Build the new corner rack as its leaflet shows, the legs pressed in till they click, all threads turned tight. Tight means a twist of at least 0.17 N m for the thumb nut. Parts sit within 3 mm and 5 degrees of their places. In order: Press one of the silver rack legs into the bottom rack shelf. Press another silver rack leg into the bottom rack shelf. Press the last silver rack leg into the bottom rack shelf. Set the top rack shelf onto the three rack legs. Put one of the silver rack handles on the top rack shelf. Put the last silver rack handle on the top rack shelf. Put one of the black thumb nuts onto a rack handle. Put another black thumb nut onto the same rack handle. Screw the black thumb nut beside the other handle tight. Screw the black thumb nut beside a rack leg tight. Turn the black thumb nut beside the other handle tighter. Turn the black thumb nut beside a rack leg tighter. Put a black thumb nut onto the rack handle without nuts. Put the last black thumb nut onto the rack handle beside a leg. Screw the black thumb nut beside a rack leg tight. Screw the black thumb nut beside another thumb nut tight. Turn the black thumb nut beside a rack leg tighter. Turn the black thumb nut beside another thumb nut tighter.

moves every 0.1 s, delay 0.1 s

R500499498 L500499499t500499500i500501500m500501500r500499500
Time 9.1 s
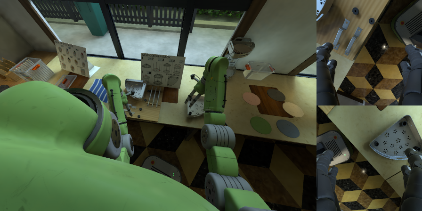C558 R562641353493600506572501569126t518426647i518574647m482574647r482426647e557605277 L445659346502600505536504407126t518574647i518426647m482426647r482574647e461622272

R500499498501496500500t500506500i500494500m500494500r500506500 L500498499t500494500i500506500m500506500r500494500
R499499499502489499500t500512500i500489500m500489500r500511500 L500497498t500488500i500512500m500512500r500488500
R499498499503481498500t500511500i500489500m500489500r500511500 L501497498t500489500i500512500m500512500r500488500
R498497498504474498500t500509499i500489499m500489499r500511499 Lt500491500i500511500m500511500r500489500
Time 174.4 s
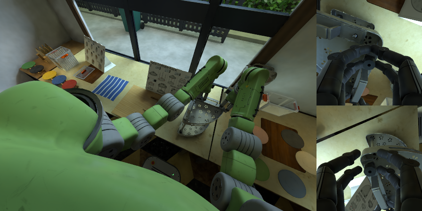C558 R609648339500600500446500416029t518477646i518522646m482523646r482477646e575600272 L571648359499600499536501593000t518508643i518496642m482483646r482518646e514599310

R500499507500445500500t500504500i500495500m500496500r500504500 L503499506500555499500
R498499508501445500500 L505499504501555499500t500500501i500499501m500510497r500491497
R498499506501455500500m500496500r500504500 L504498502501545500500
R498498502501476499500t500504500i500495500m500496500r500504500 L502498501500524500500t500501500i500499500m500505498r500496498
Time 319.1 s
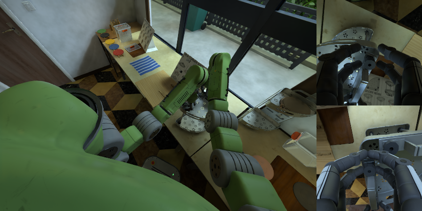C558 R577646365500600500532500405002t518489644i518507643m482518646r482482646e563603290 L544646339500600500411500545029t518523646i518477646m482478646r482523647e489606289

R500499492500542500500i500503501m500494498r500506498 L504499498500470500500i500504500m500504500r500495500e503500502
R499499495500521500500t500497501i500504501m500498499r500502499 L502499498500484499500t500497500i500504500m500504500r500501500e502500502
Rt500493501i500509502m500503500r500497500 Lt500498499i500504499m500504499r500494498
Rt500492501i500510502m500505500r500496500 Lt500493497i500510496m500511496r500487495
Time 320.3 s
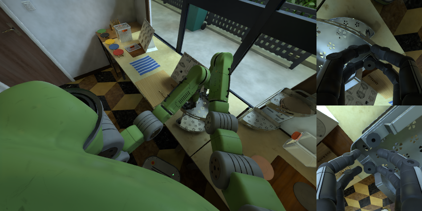C558 R578643364500600500516500401028t518478646i518522647m482523647r482477646e563601291 L545645339500600500401500511009t518514645i518489644m482482646r482519646e490605290

R496501506500446500500 Lt500492497i500511495m500517493r500482493
R494510504500446500500 Lt500490496i500513494m500518493r500480492
R493510503501446500500t500505500i500495500m500495500r500504500 Lt500494497
R493504502501447500500 Li500504499
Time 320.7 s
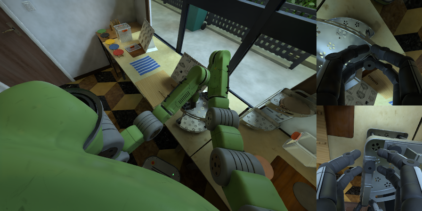C558 R575646367500600499583500444028t518478646i518522647m482523647r482477646e562599292 L545646339500600500401500511000t518508643i518495641m482483646r482518646e490606289

R494501500501459500500i500495500m500495500r500504500 Lt500504502i500495503m500508498r500490497
R496499499501479500500t500505500i500495500m500499500r500504500 Lt500508503i500489504m500502499r500497499
Rm500501500r500504500
R500499498500500500500r500504500 Lt500501500i500499500m500509497r500489496
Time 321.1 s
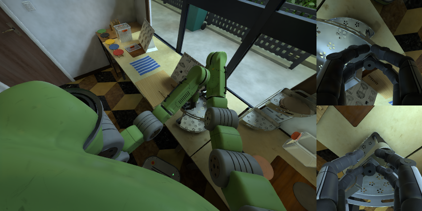C558 R574647368500600500599500489016t518484646i518516647m482520647r482481647e561598292 L545646339500600500401500511008t518513645i518489644m482482646r482519646e490606290

R502500498500511500500t500502499i500495498m500493498r500504498 Lt500492497i500511496m500517494r500482493
R504499497500528500500t500506497i500489495m500486495r500511496 Lt500490496i500513495m500518493r500480492
R506499496500539500500t500510495i500483492m500479492r500517493 Lt500493497
R506499495500542500500t500510495i500485493m500478491r500519492 Li500504498
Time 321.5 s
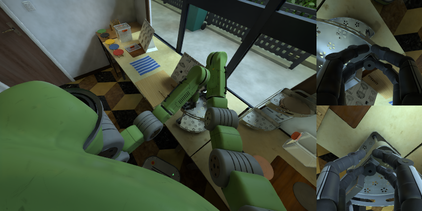C558 R575647367500600500593500463003t518489645i518508644m482519646r482483646e562599292 L545646339500600500401500511000t518508643i518495641m482483646r482518646e490606289

R505498494500542500500t500506497i500491496m500479492 Lt500504502i500495502m500508497r500490497
R504499493500543500500t500499501i500501501m500489497r500509497 Lt500508503i500489504m500502499r500497499
R503499493500543500500t500495502i500507503m500495499r500503499
R502499493500543500500t500495502 Lt500501500i500499500m500509497r500489496
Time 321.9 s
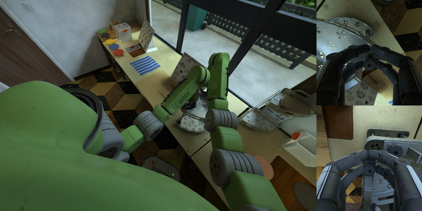C558 R577647365500600500552500415000t518491644i518505643m482518646r482482646e563602291 L545646339500600500401500511008t518513645i518489644m482482646r482519646e490606289

R502499494500533500500t500495501i500506502m500496498r500503499 Lt500492497i500511496m500517494r500482493
R501499496500517500500t500494501i500508502m500499499r500500499 Lt500491496i500513494m500518493r500480492
Rt500492501i500511502m500502500r500497500 Li500510496
R499499498t500492501i500511501m500503500r500496500 Li500504498
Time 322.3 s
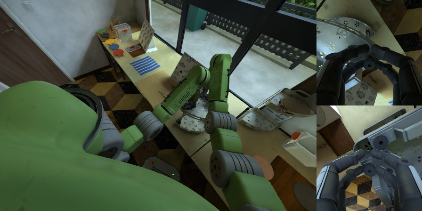C558 R578647364500600500515500401013t518484646i518513645m482520646r482481646e563604290 L545646339500600500401500511000t518508642i518495641m482483646r482518646e490606290

Ri500508501m500503500 Lt500504502i500495502m500508497r500490497
Lt500508503i500489504m500502499r500497499
hold
Lt500499500i500500501m500510497r500489496
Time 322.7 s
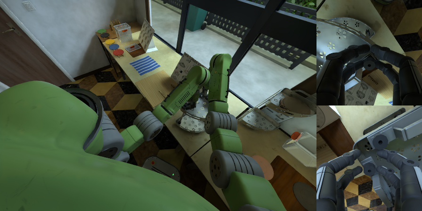C558 R578647364500600500515500401028t518478646i518522647m482522647r482478646e563604290 L545646339500600500401500511008t518513644i518489644m482482646r482519646e490606289

Lt500491496i500511495m500517493r500481492
Li500513494m500518493r500480492
Li500509496
Rt500499500i500501500m500501500r500499500 Lt500499500i500502499m500515494r500483494
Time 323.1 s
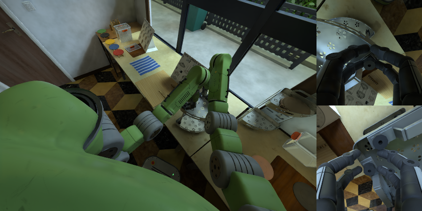C558 R578647364500600500516500401029t518478646i518522647m482523647r482477646e563604290 L545646339500600500401500511000t518508642i518495641m482483645r482518646e490606289

R500494498500499500500t500495500i500505500m500504500r500496500 Lt500506503i500492504m500505499r500494499
R500487499500498500500 Lt500508503i500489504m500502499r500497499
R499486500500492500500t500497500 Lt500507503m500502500
R498491500500484500500r500498500 Lt500499500i500502499m500510497r500488496
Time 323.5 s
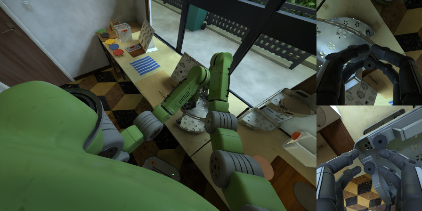C558 R578644364500600500518500402037t518473646i518526647m482526647r482474646e563601291 L545646339500600500401500511010t518514645i518488644m482482646r482519646e490606289

R498496501499479500500 Lt500491496i500513494m500517493r500481492
R498497502500478500500 Lm500518493r500480492
R497496500500480500500 Lt500494497i500509496
R495497497500483500500 Lt500498499i500504499
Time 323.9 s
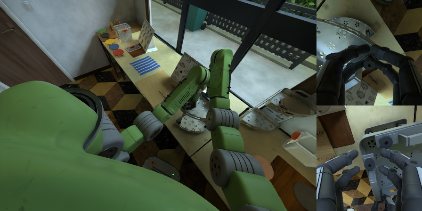C558 R577642365500600500547500412038t518473646i518527647m482527647r482473646e563599292 L545646339500600500401500511000t518508642i518495641m482483646r482518646e490606289

R491498493500489500500 Lt500505502i500494503m500507497r500491497
R486499488500495500500 Lt500508503i500489504m500502499r500497499
R483499486 Lt500507503
R483499487i500499500m500499500 Lt500499500i500501500m500510497r500489497
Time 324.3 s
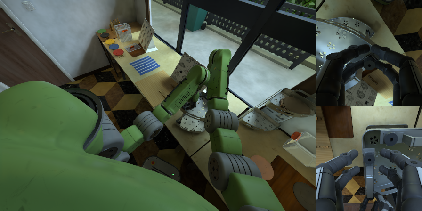C558 R572641362500600500559500419038t518473646i518527647m482527647r482473646e560601288 L545646339500600500401500511008t518513644i518489644m482482646r482519646e490606289

R488500490500500500500t500505500i500495500m500495500r500505500 Lt500491497i500512496m500517494r500481493
R495501495 Lt500490496i500513495m500518493r500481493
Rt500505500i500495500m500495500 Lt500494497
Rt500505500i500495500m500495500r500505500 Lt500498499i500504498
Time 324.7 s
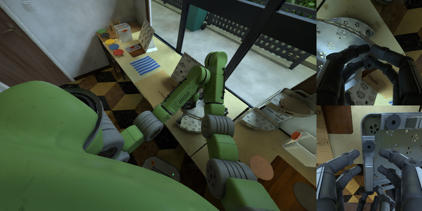C558 R568642360500600500559500419030t518477646i518523647m482523647r482477646e559603287 L545646339500600500401500511000t518508643i518495642m482483646r482518646e490606290

Rt500505500i500495500m500495500r500505500 Lt500505502i500494502m500507498r500492497
Rt500505500i500495500m500495500r500505500 Lt500508503i500489504m500502499r500497499
Rt500505500i500495500m500495500r500505500
Rt500505500i500495500m500495500r500505500 Lt500499500i500501500m500510497r500489497
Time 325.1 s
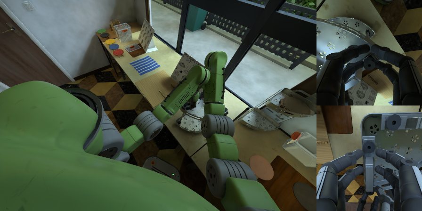C558 R568642360500600500559500419019t518483646i518518647m482517647r482482646e559603287 L545646339500600500401500511008t518513645i518489644m482482646r482519646e490606290

Rt500505500i500495500m500495500r500505500 Lt500491496i500512495m500518493r500481493
Rt500505500i500495500m500495500r500505500 Li500513494r500481492
Rt500502499i500496498m500495498r500504498 L498499499500510500500
Rt500509495i500485492m500483492r500516492 L495499500500532500500t500499500i500501500m500514495r500484494
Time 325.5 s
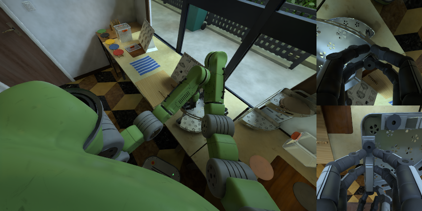C558 R568642360500600500559500419007t518489646i518512647m482514647r482485647e559603287 L545646339500600500401500513000t518508642i518495641m482483646r482518646e490606289

Rt500516491i500475486m500472485r500527485 L493499502501549500500t500507503i500491504m500504499r500495499
Rt500519489i500473483m500467480r500533481 L492499503501555500500t500508503i500489504m500502499r500497499e497496501
Rt500516491i500477486 L493500504500555500500t500505502i500493502m500504498r500494498e499499503
Rt500509495i500487493m500476488r500524489 L495500506500555500500t500496499i500504498m500512496r500486495e501500505
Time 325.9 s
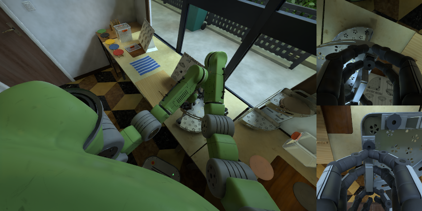C558 R568642360500600500559500419000t518494643i518504642m482512646r482487646e559603287 L542646340500600500433500575011t518514645i518488644m482482646r482519646e488604289

Rt500502499i500496499m500486494r500515495 L497499507500556500500t500490496i500513494m500518493r500481492e502499505
Rt500495502i500507503m500495499r500504499 L498499507501556500500i500512495e503497505
Rt500494502i500508503m500497499r500504499 L499499505501545500500t500496498i500507497e502496504
Rt500495501 L500499502501524500500t500501500i500501500m500515495r500484494
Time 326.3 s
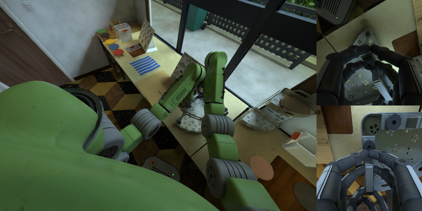C558 R568642360500600500559500419000t518491645i518507644m482514647r482486646e559603286 L541647344500600500508500600000t518508642i518495641m482483646r482518646e488603291

Rt500507496i500491495m500482492r500517492 L500499499500508500500t500502501i500499501m500512496r500486495
Rt500519489i500473484m500468481r500532482 L500499498500501500500t500506502i500493503m500506498r500493498
Rt500526485i500465476m500459472r500540473 Lt500511503i500486505m500498500r500501500
Rt500519489i500474482m500462475r500538476 Lt500513503i500484505m500495501r500505501
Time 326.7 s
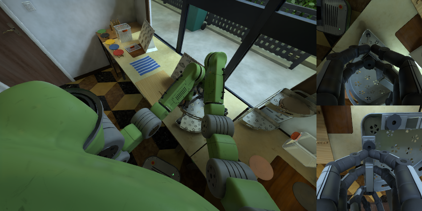C558 R568643360500600500559500419000t518494642i518504642m482512646r482487646e559603286 L541647344500600500521500598004t518512644i518492643m482482646r482519646e488603291

Rt500512493i500483489m500470483r500530483 Li500488503m500494501
Rt500505497i500492496m500479490r500521490 Lr500504500
Rt500498500i500501500m500488495r500512495 Li500497500m500498500r500502500
Rt500492502i500510504m500497499r500503499
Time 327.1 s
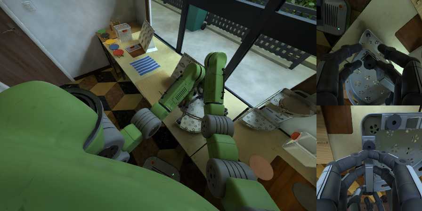C558 R568643360500600500559500419000t518493643i518504642m482513646r482487646e559603286 L541647344500600500521500598029t518523646i518478647m482477647r482523647e488603291

hold
Rt500499501i500502501m500491497r500509497 Lr500499500
Rt500514494i500481490m500474487r500526488
Rt500525486i500466477m500461474r500539475
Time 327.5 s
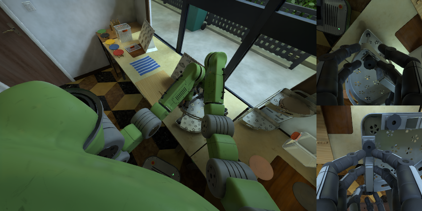C558 R568642360500600500559500419007t518488644i518511644m482513646r482486646e559603286 L541647344500600500521500598030t518523646i518477647m482477647r482523647e488603291

Rt500523486i500469478m500460472r500540473 L499500498500494500500
Rt500516490i500478485m500464477r500535478 L499500495500476500500
Rt500509495i500486493m500473485r500527486 L499500492500461500500
Rt500502499i500495498m500481492r500518492 L501499492500455500500
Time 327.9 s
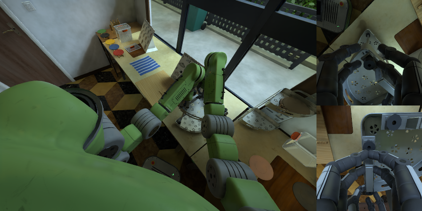C558 R568643360500600500559500419000t518494642i518504641m482512646r482487646e559603286 L541647343500600500497500600030t518523647i518477647m482477647r482523647e488605290

Rt500495502i500505503m500491497r500509497 L502500492500454501500
Rt500492503i500510504m500497499r500503499 L503500493500454501500e503504500
Re501500501 L504500493500454500500e502499499
Rt500504498i500496498m500485494r500514494 L505500494500454500500e503500500
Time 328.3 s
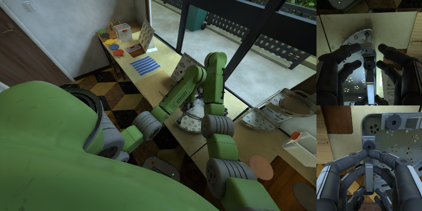C558 R568643360500600500559500419006t518488644i518509644m482514646r482485646e559603286 L542647341500600500434500575030t518523647i518477647m482477647r482523647e489608290

Rt500518491i500476487m500470483r500530484 L504500495500460500500t500496500i500504500m500504500r500496500e503500501
Rt500527484i500465476m500459472r500541473 L502499497500478500500t500491500i500509500m500509500r500491500
Rt500520488i500473481m500461473r500540474 Lt500496499i500506498m500506498r500494498
Rt500512493i500482489m500469481r500532482 Lt500486495i500521492m500521492r500479492
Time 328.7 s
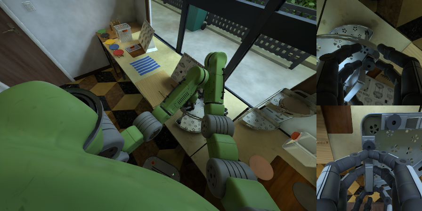C558 R568643360500600500559500419000t518494641i518503641m482512646r482487646e559603287 L544647339499600500408499538020t518518647i518482647m482481647r482519647e489607289

Rt500505497i500491495m500477488r500523489 L500499499500500500500t500478488i500532482m500534481r500466481
Rt500498500i500501500m500486494r500514494 L500499499t500474486i500535478m500541475r500459475
Rt500492503i500510504m500496499r500504499 Lt500483490i500523485m500539476r500460476
Rt500492503i500511504m500497499r500503499 Lt500490494i500514492m500531484r500468483
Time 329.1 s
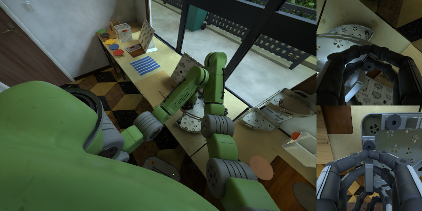C558 R568642360500600500559500419000t518492642i518505641m482513646r482486646e559603287 L544647339499600500408499538000t518507642i518498640m482483645r482517645e489607289

Rt500496502i500506503m500495498r500506498 Lt500497498i500505498m500522490r500477490
Rt500512495i500485493m500478489r500523489 Lt500504501i500495502m500513495r500487495
Rt500524487i500468480m500464477r500537477 Lt500511503i500486505m500503499r500497499
Rt500525486i500466477m500460473r500541473 Lt500510503i500486505m500502499r500497499
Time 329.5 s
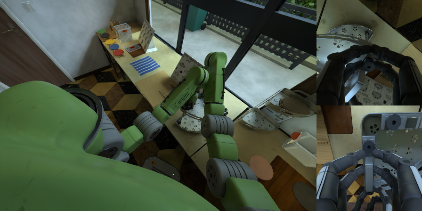C558 R568642360500600500559500419000t518492642i518506642m482513646r482486646e559603287 L544647339499600500408499538000t518510643i518496641m482482646r482518646e489607290

Rt500516491i500478486m500465478r500536478 Lt500501500i500498501m500512496r500488496
Rt500509496i500487493m500473486r500527486 L499499499500504500500t500485493i500519490m500527487r500472487
Rt500502499i500496498m500482492r500518492 L499499499500507500500t500474486i500534478m500540476r500459475
Rt500495502i500505503m500491497r500509497 L498499499500508500500i500529482m500540476
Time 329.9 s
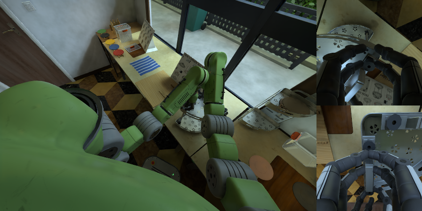C558 R568642360500600500559500419000t518493642i518504641m482512646r482487646e559603287 L544647339499600500409500542000t518509641i518496640m482483645r482517646e489607289

Rt500491503i500510504m500497499r500503499 L498499500500508499500t500488494i500517490m500534481r500464480
L499499500500508499500t500495498i500508497m500526488r500473487
Rt500503498i500496498m500486494r500515494 L499499500501508500500t500501500i500499501m500517493r500482492
Rt500518491i500476487m500470484r500530484 L499499499500509500500t500508503i500490504m500507498r500491497
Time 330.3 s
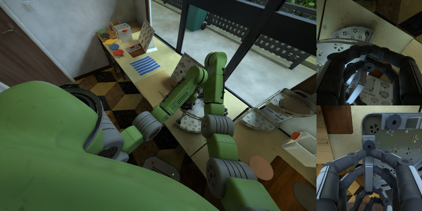C558 R568642360500600500559500419011t518485645i518512644m482513646r482485646e559603287 L543647340500600500414500552000t518508641i518497640m482484645r482517646e489607289

Rt500527485i500464476m500460473r500541473 L499499499500509500500t500511504i500485506m500502500r500497500
Rt500520489i500473482m500461474r500539474 L499499499500508500500t500508503i500489504m500503499r500494498
Rt500512494i500483490m500469482r500532482 L499499499500508500500t500492497i500510495m500521491r500477490
Rt500505497i500491496m500477489r500523489 L499499500500509500500t500477489i500530482m500535480r500462479
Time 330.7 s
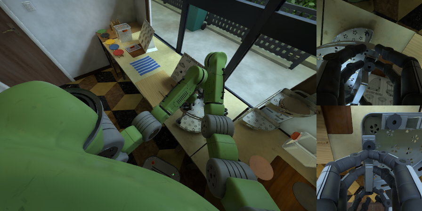C558 R568643360500600500559500419000t518494642i518503641m482512646r482487646e559603286 L543647340500600499421500562017t518518645i518485645m482483646r482519646e488606289

Rt500499500i500501500m500486494r500514494 L499499500501508500500t500475486i500533478m500539475r500458474
Rt500492503i500510504m500496499r500504499 L499499500501508500500t500484491i500521487m500538477r500460476
Rt500492503i500511504m500497499r500503499 L499499499500508500500t500492495i500511494m500530484r500468483
Rt500496502i500506503m500494498r500506498 L499499499500508500500t500498499i500503500m500521491r500477490
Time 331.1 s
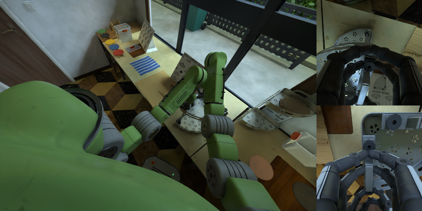C558 R568642360500600500559500419003t518489643i518508643m482513646r482486646e559603287 L542647340499600500429500571000t518508641i518498638m482484645r482517646e488605289

Rt500512495i500485492m500477489r500523489 L499499500500509500500t500505502i500494504m500512496r500486495
Rt500524487i500468480m500464477r500536478 L500499500500509500500t500511504i500484507m500502500r500496499
Rt500525485i500466476m500460472r500540473 L500499499500508500500t500511504m500501500r500496499
Rt500516491i500478486m500465478r500536478 L499499499500508500500t500500499i500499500m500512495r500485495
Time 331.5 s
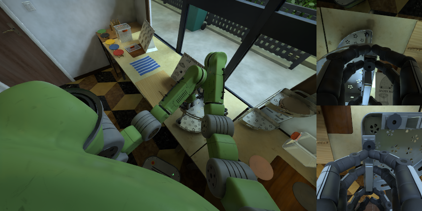C558 R568643360500600500559500419000t518494642i518504640m482512646r482487646e559603287 L542647341499600500438500579010t518515644i518489644m482483646r482519646e488605289

Rt500509495i500487493m500473485r500527485 L499499500500508500500t500483493i500522488m500528486r500469485
Rt500502499i500496499m500482492r500518492 L499500500500508500500t500473486i500536477m500540475r500458474
Rt500495502i500505503m500491497r500509497 L499499499500509499500t500479489i500528481
Rt500492503i500511505m500497499r500503499 L500499499500509499500t500489493i500516490m500534480r500464479
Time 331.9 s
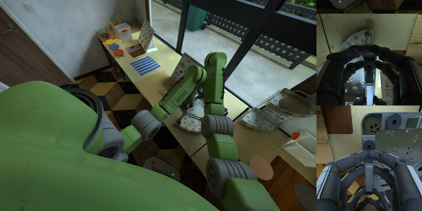C558 R568642360500600500559500419000t518492642i518504641m482513646r482486646e559603287 L541647341499600500448500585000t518507641i518498639m482484645r482517646e488604289

Ri500510504 L500499500501507500500t500495498i500507497m500525488r500472487
Rt500503498i500496498m500485494r500514494 L501499500501505500500t500502501i500498502m500516494r500481493
Rt500518491i500476486m500470483r500530484 Lt500505501i500495502m500513495r500485494
Rt500527484i500464475m500459472r500541473 Lt500508503i500490504m500507498r500491497
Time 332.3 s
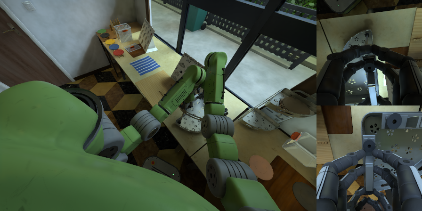C558 R569642360500600500559500419004t518489643i518509643m482513646r482486646e559603287 L541647342500600500456500590000t518509642i518496640m482484645r482518646e488604289

Rt500520489i500473482m500461474r500539475 L501499498500499500500t500513504i500483506m500498500r500500499
Rt500512494i500482490m500468482r500531483 Lt500513504i500481506m500493501r500504500
Rt500505497i500491496m500477489r500523489 Lm500493501r500505500
Rt500498501i500500501m500486495r500513495 Lt500504501i500493501m500494501
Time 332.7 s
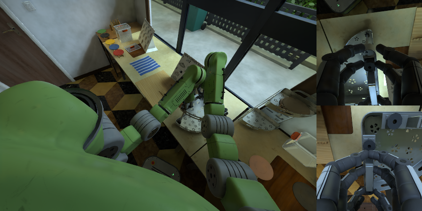C558 R568643360500600500559500419000t518494642i518504641m482512646r482487645e559603286 L541647341500600500455500590028t518523646i518479646m482481646r482521646e488604289

Rt500491503i500510504m500496499r500504499 Lt500500501i500498500m500497500
Ri500511504m500496499r500503499 Lt500499500i500501500m500499500
Rt500496502i500506503m500494498r500506498 Lt500499500r500499500
Rt500512495i500485492m500478489r500523489 Lr500499500
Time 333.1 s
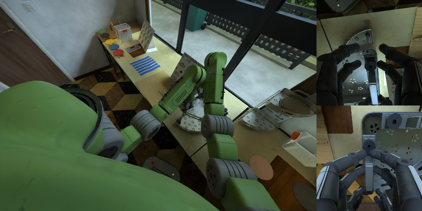C558 R568642360500600500559500419010t518486644i518512645m482513646r482485646e559603287 L542647341500600500456500590033t518524647i518475647m482477647r482524646e488604289

Rt500524487i500468480m500464477r500537478
Rt500525485i500466476m500460472r500541473 L500500499500496500500t500499500i500501500
Rt500517490i500476484m500463476r500538476 L501500498500488500500
Rt500511494i500484491m500470483r500530483 L502499498500481500500
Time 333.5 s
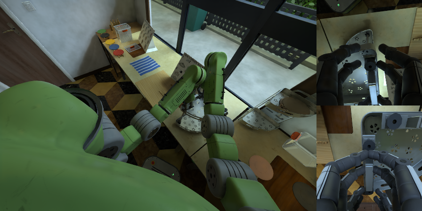C558 R568643360500600500559500419000t518494641i518503640m482512645r482487646e559603286 L542647341500600500451500587031t518524646i518476647m482477647r482523646e488604289

Rt500504498i500493497m500479490r500521490 L503499498500479500500
Rt500497501i500503502m500488496r500512496 L502499498500483500500t500496500i500505500m500505500r500496500
Rt500491503i500511505m500497499r500503499 Lt500490500i500511500m500510500r500490500
Lt500497499i500506498m500505499r500495499
